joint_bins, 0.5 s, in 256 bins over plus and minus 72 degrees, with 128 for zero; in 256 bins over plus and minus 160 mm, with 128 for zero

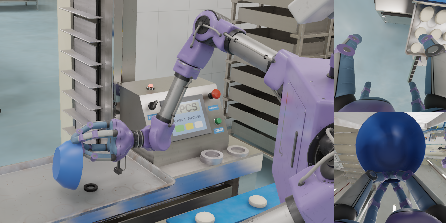R joints -63 133 101 82 86 -68, 674 -377 174, 89 46 6, -36 61 71, 2, tips 0 -11 177, 10 -1 177, -1 11 178, -12 0 177. L joints 49 0 55 48 -131 138, 736 258 12, 0 0 -100, 0 -100 0, 195, tips 0 110 179, 110 0 179, 0 -110 179, -110 0 179. Camera 301 935 766, 7 -94 -33, -99 -9 5

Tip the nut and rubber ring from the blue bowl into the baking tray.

128 128 128 128 128 128 0 128 128 128 128 128 128 128 128 128 128 128 128 128 128 128 128 128 128 255 128 128 128 128 128 128 128 128 128 128 128 128
